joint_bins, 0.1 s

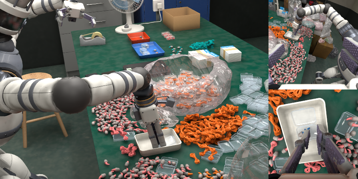R joints 141 58 54 102 91 69 59, 475 -332 777, 20 -6 -98, -31 -95 -1, 16. L joints 155 69 68 106 -5 -65 129, 355 129 1082, -9 -96 -27, -96 1 28, 120. Torso joints 372. Camera 105 -1182 1410, 30 85 -43, 93 -36 -7

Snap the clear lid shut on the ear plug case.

128 128 128 128 128 128 128 34 128 128 128 128 128 128 128 255 128
